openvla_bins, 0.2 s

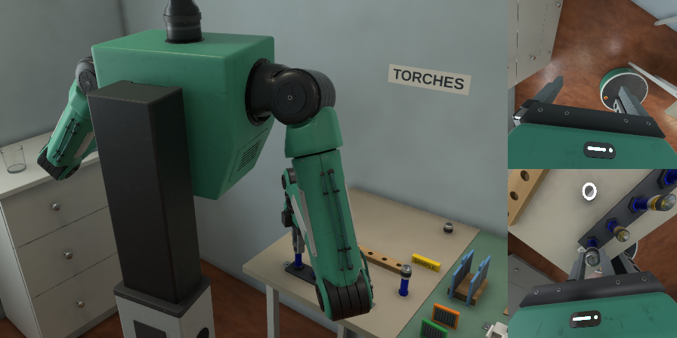R 126 216 1350, 4 90 44, 28 41 -86, 26. L -367 -76 1705, 4 90 44, 89 17 -42, 110. Base. Camera 1661, -4 -90 -44

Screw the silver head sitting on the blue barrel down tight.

128 128 128 129 156 142 48 128 128 128 128 128 128 255 128 128 128
